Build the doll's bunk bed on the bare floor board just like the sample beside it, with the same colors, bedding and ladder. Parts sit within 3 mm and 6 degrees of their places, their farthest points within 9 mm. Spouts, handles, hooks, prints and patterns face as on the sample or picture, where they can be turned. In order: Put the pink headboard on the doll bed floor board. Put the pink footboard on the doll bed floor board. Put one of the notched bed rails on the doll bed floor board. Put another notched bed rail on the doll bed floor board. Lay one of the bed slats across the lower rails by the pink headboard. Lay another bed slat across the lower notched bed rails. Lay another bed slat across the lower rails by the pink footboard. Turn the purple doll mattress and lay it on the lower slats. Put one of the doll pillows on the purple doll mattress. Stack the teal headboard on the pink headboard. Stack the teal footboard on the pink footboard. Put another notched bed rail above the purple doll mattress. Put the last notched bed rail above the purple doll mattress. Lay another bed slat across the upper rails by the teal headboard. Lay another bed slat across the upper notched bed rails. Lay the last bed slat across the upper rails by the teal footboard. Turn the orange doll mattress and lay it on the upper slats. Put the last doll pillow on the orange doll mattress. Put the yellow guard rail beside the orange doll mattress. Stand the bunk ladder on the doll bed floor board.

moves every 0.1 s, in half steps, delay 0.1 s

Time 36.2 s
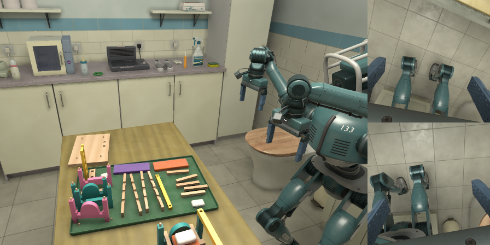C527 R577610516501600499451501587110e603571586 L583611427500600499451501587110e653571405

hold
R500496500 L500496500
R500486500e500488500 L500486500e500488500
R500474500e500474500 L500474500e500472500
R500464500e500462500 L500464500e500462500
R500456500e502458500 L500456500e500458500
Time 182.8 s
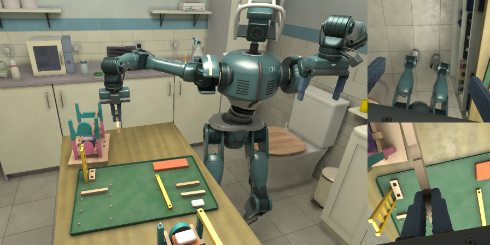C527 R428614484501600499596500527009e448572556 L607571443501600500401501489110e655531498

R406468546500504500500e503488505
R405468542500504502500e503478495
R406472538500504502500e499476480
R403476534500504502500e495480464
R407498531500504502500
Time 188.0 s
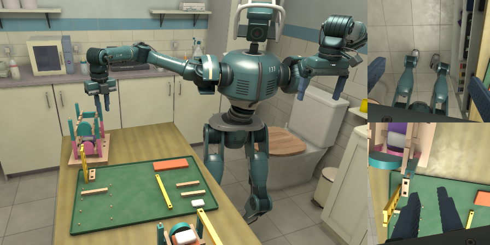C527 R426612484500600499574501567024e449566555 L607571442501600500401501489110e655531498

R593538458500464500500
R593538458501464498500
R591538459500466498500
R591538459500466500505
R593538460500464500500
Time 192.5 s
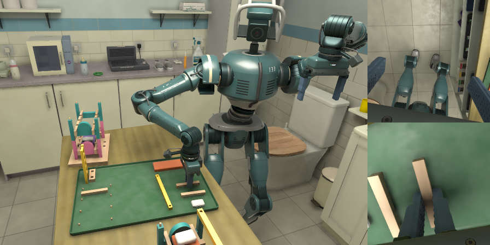C527 R510667448501600500473500596013e458605503 L607571442501600500401501489110e655531498

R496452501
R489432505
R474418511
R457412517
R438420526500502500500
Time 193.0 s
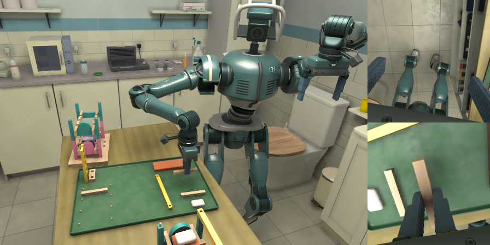C527 R504648450501600500473500596013e454597507 L607571442501600500401501489110e655531498

R426432533
R416446535502502500500
R410456537
R409460539
R407462540500502502500
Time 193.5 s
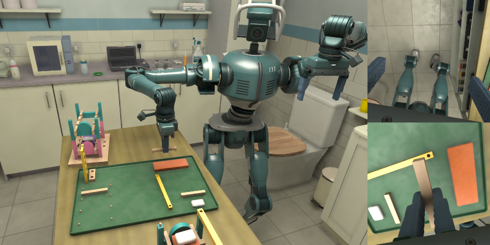C527 R478632461501600500475500597013e446582527 L607571442501600500401501489110e655531498

R407464540
R407464540500502500500
R406464538
R406462538500502500500e505478554
R409462539
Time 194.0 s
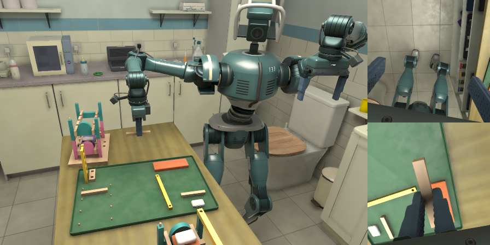C527 R455623470501600499477501597013e447571545 L607571442501600500401501489110e655531498

R407464540500502502500
R409464539502502501500
R407462540
R409464539500502502500
R408464537
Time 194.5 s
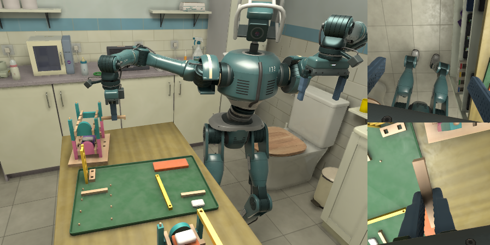C527 R428612481501600500478500598013e448567553 L607571442501600500401501489110e655531498

R408468537500502500500
R409476539500502500500
R412494536500502502500
R419518532500502502500e494514483
R438548524
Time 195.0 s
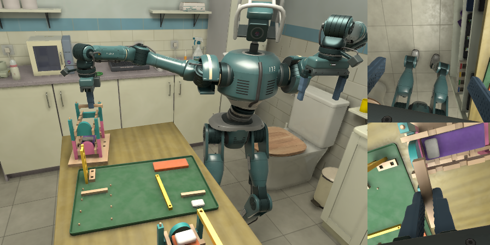C527 R402610492501600499480501598013e448568551 L607571442501600500401501489110e655531498

R462568514
R483564506
R496550501
R500534500
R500522500
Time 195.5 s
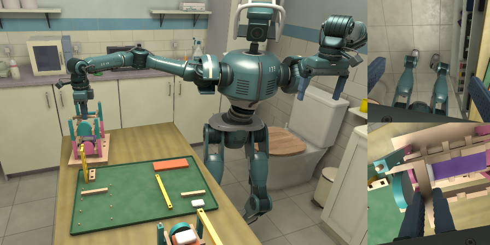C527 R398624494500600500480500598013e447570551 L607571442501600500401501489110e655531498

hold
hold
hold
hold
R500508500
R500514500
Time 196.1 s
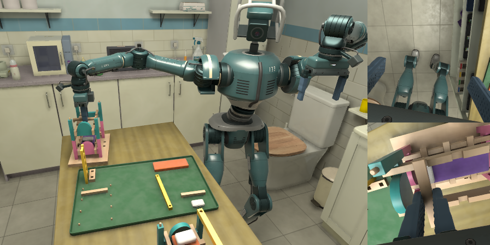C527 R398625494500600500480500598013e447570551 L607571442501600500401501489110e655531498

R502516500
R500514500
R500512500
R500512500
R500512498
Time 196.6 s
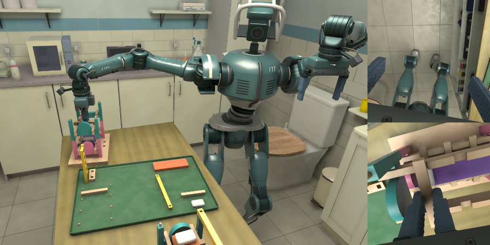C527 R398630494500600500480500598013e447571551 L607571442501600500401501489110e655531498

R500514498
R500512500
R500510502
hold
R500504500
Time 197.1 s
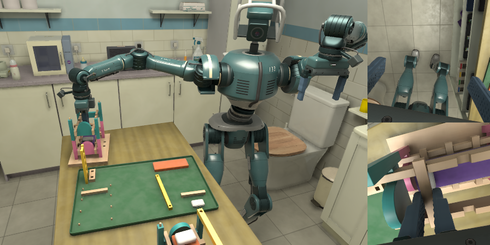C527 R398632494500600499480501598013e447571551 L607571443501600500401501489110e655531498

hold
hold
R500504500500500500510
R500504500500500500508
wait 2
R500496500
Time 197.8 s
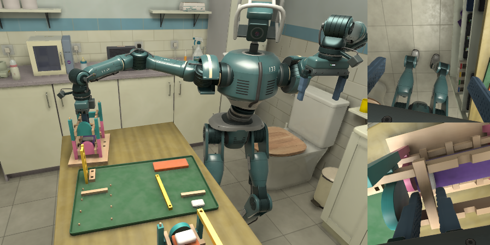C527 R398632494500600499480501598021e447571551 L607571442501600500401501489110e655531498

R500488500
R500478500
R500460500
R501444498
R507430486e497500486
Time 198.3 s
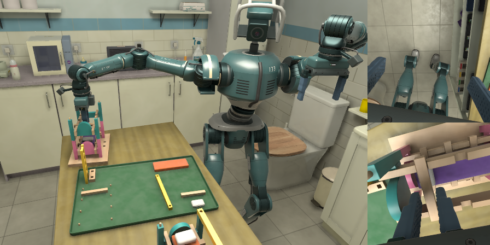C527 R398623493500600499480501598021e447569551 L607571442501600500401501489110e655531498

R515426468500498502505
R526452440500498506500
R535486417498496509508
R537516408498496509500
R537536410498496509503
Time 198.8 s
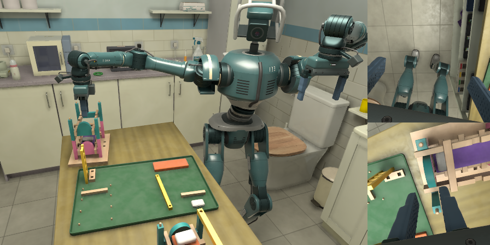C527 R406614476494600499478500597029e446572541 L607571442501600500401501489110e655531498

R538544412496496509500
R536544413496496509504
R536544415498496509500
R536546415498496507503
R536550419498496507500
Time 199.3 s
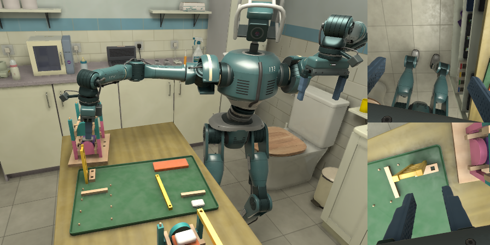C527 R416625454487599496474500597039e447583525 L607571442501600500401501489110e655531498

R533554424498496509500
R529560433498498507500
R525566442497498505503
R517568459497498505500
R512564474499498504500
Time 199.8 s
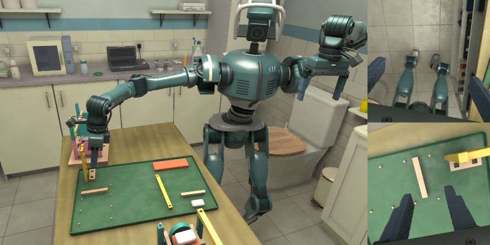C527 R424644435481598494471501596042e451594511 L607571442501600500401501489110e655531498

R505548488
R503530495
R500512500
R500504500
hold
